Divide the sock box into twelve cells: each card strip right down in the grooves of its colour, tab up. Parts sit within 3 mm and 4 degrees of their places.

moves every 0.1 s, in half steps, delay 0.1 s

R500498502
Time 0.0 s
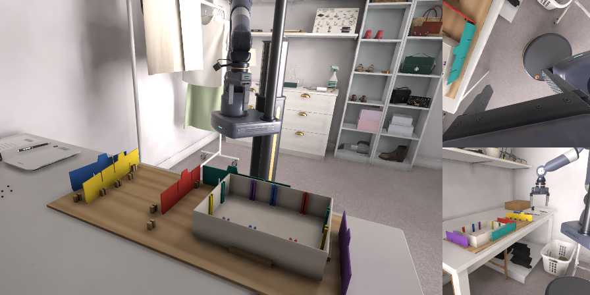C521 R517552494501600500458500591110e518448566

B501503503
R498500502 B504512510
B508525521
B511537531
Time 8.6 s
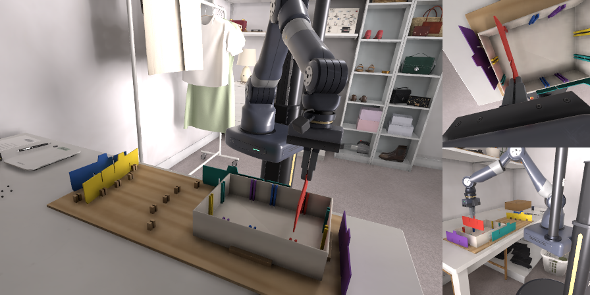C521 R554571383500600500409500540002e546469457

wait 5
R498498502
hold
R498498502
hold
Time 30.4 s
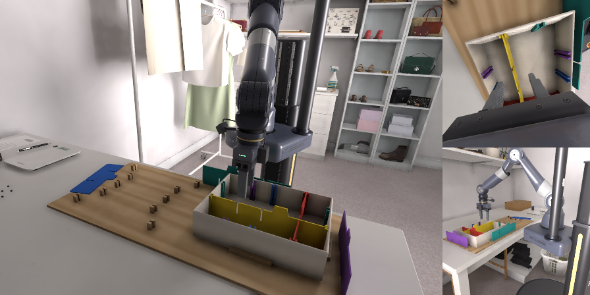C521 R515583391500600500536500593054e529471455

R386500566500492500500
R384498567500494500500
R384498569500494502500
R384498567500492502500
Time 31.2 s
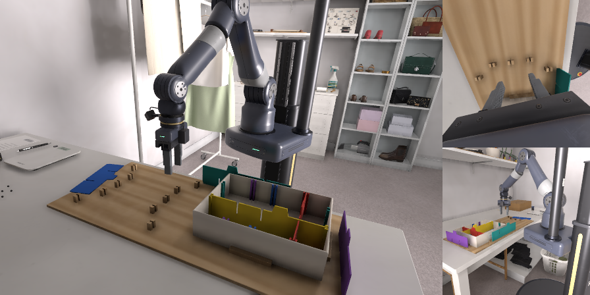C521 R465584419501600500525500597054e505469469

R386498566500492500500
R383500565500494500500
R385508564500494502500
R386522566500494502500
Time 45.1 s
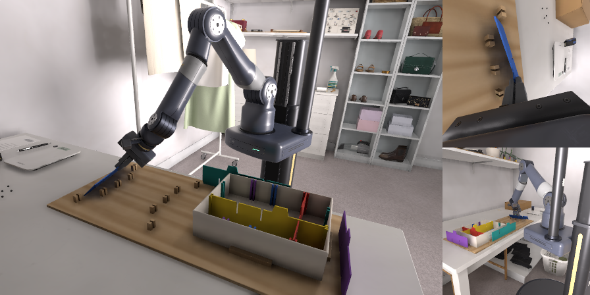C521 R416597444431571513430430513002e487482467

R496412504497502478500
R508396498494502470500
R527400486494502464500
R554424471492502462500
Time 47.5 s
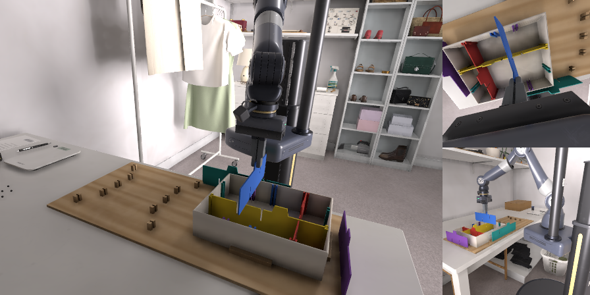C521 R527568394500600501408500540002e534463464

R520512493
R508508500500500500500
hold
hold
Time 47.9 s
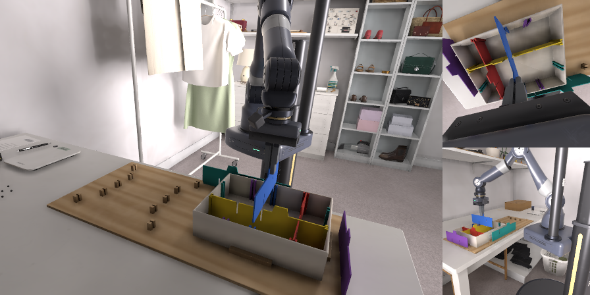C521 R533571391501600500409501541002e537465462

R498498502
hold
hold
R498498502
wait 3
R498502504
R498506504
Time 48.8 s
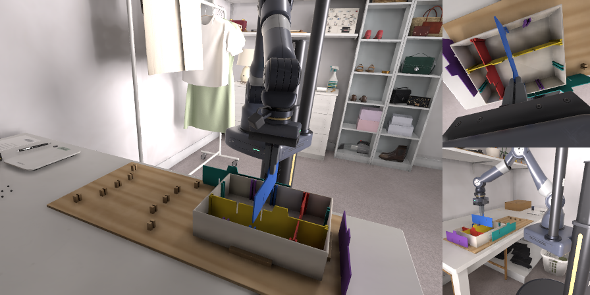C521 R533571391501600500409500541002e537465462

R500508506498500500500
R500510506
R500510504
R500514502
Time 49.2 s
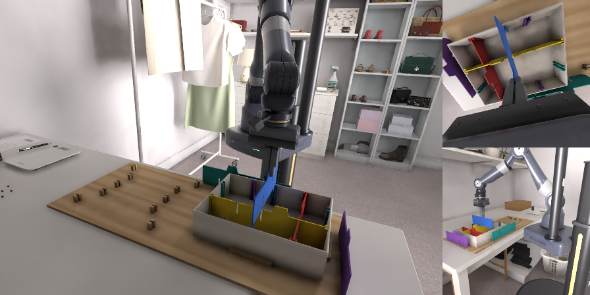C521 R533573392500600499409501541002e537465461

R500520502
R500526502
R498536502500500500500
R498544502
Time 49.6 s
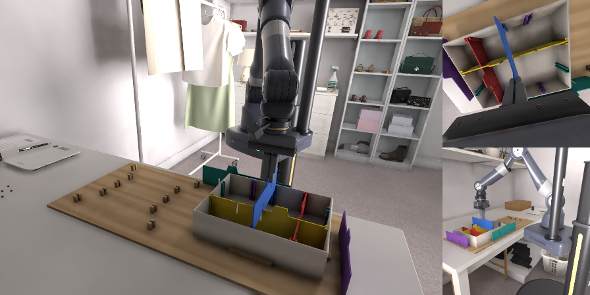C521 R533578392500600499409501541002e537466459

R500546502
R500544502
R500542502
R498536502
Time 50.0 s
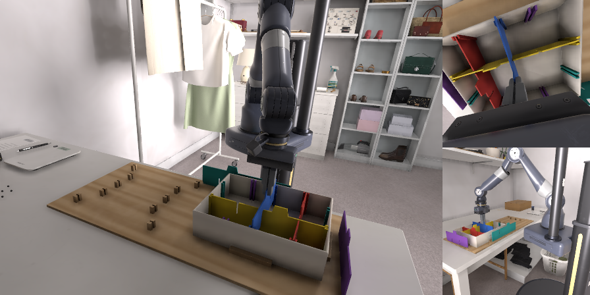C521 R533587392500600499409500541002e536470455

R498526502
R500518502
R500512502
hold
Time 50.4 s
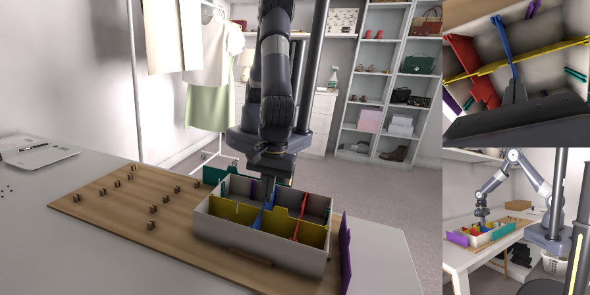C521 R533591392500600499409501541002e536473452

hold
R498508502500500500526
R498506502
R500500502
R500494502
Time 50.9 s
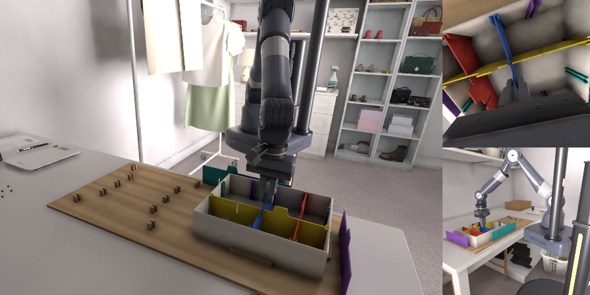C521 R533592392500600500409500541016e536473452

hold
hold
hold
R500488502
R500476502
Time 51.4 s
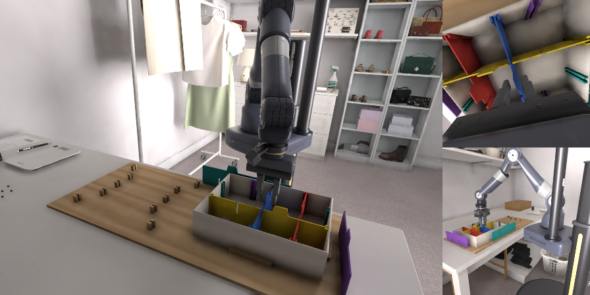C521 R533592392500600499409500541028e536473452

R498462504
R496456506500504500500
R493468516500514500500
R488486531500528500500
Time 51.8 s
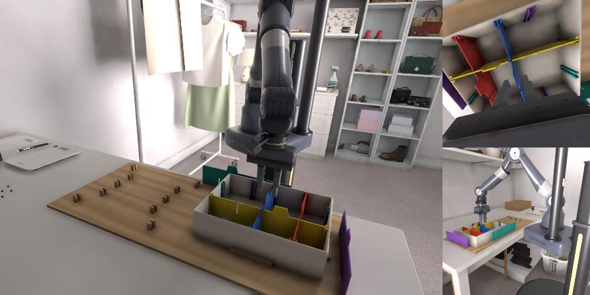C521 R533585393500600499409500542028e536470456

R477496549500550498500
R468498568500568498500
R461500584500582500500
R457500591500590500500
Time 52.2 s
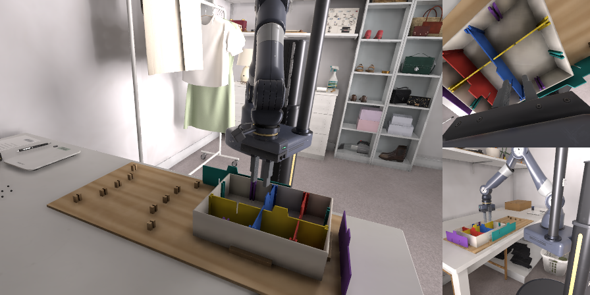C521 R528583402501600499429501570028e534465462

R457500593500594500500
R457500593500594500500
R459500586500586500500
R462500580500580500500
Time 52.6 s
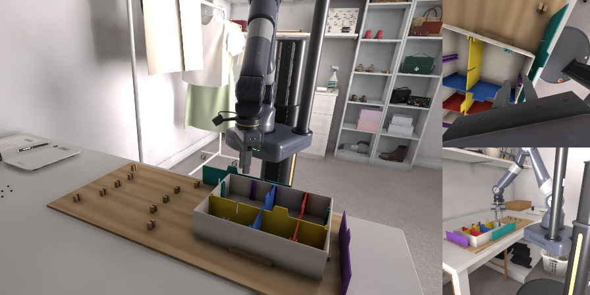C521 R519583422500600499490501599028e530458473

R473502560502560500500
R482506541502542500500
R489506523500524500500
R495504510
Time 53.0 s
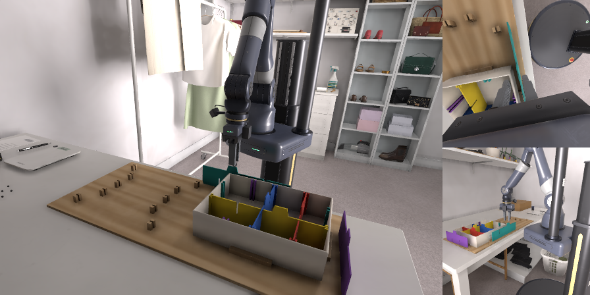C521 R513584435500600499536500593028e527455480

R498500504500502500500
hold
hold
hold
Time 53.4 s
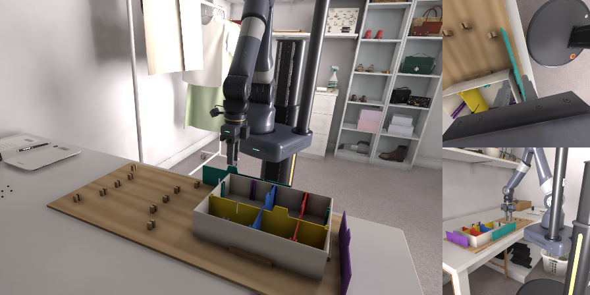C521 R512585436501600499541500591028e527455480

R498500500
hold
R500508500
R502516500
R502522500502500502500
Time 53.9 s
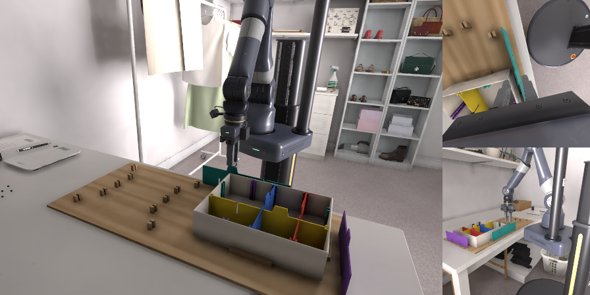C521 R512586436500600499540500591028e527455479

R500524502502500502490
R500522500
R500516502
hold
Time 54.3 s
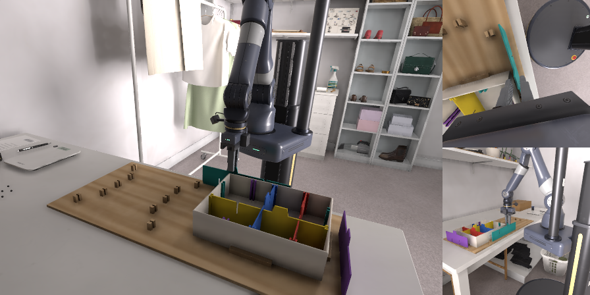C521 R512591436500600501540500591018e526458475

hold
R500498502500500500482
hold
hold
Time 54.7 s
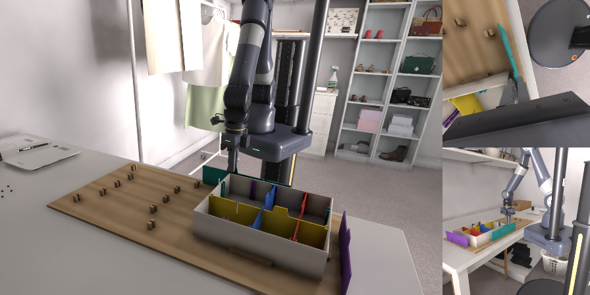C521 R512591436500600501540500591005e525458474

R498500502
hold
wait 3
R500490502
R500476502
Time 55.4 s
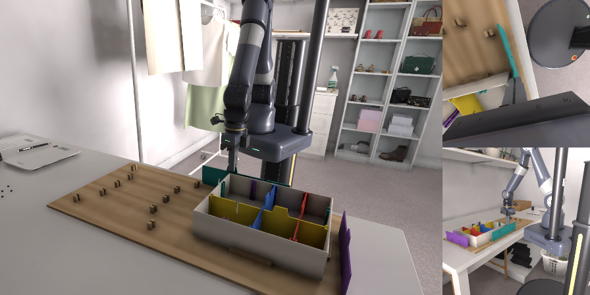C521 R512591436500600501540500591002e525458474

R500448502
R498422502
R500406500500496500500
R502402496500492500500
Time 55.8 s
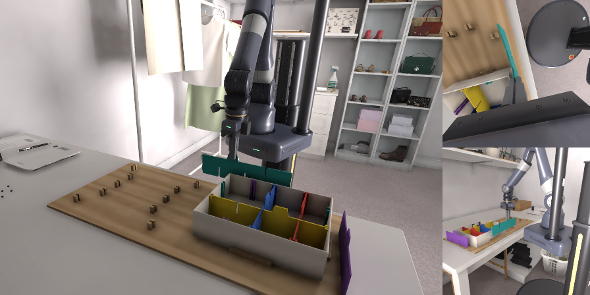C521 R512578436500600500540500592002e528454483

R509410487500476500500
R515426477500458500500
R524454461500436498500
R529480450500418498500
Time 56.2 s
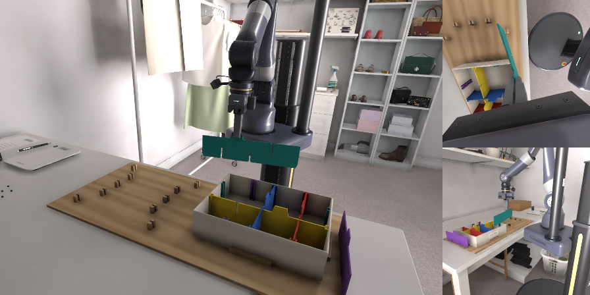C521 R515561432499600500517500598002e534449495

R533494446500406500500
R535500448500404500500
R537500450500402500500
R537500452500402498500
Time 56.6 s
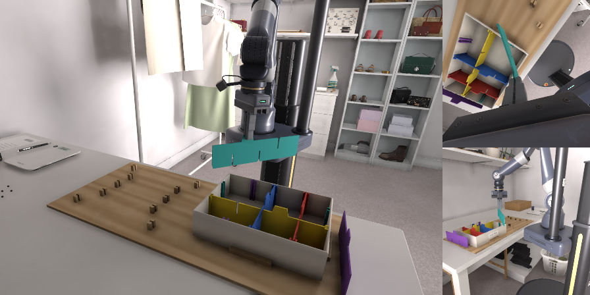C521 R522560420500600500450500586002e535451489

R536498456500404498500
R538498458500402500500
R538498462500402500500
R538498464500400498500
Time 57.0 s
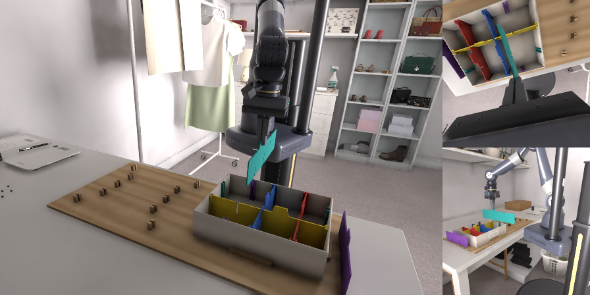C521 R531559410500600500405500530002e537453481

R536498466500402498500
R538498468498402500500
R538498472498404500500
R539502474500404500500
